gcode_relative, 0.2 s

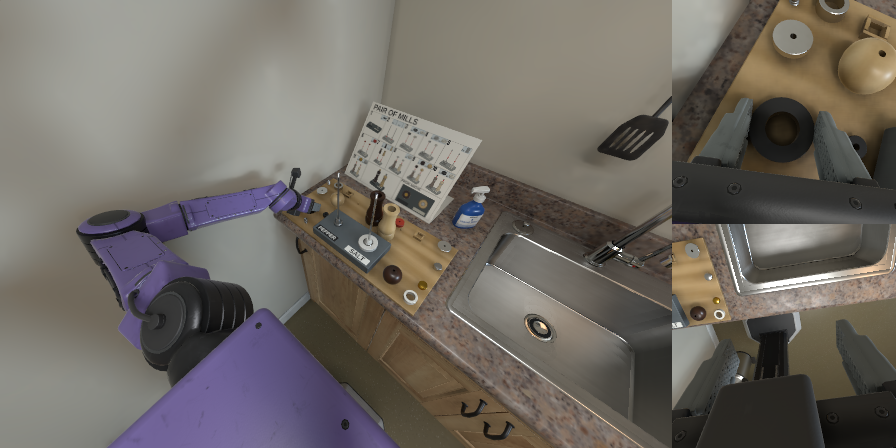R 552 -199 487, 0 0 -100, 0 -100 0, 94. L 498 518 32, 67 16 -72, 23 -97 0, 57. Base. Head 41 49. Camera 109 52 604, 50 43 -75, 66 -75 0

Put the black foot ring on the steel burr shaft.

T2 G91 G1 X-0.6 Y-0.5 Z9.0 A0.0 B0.0 C0.0 S47.5
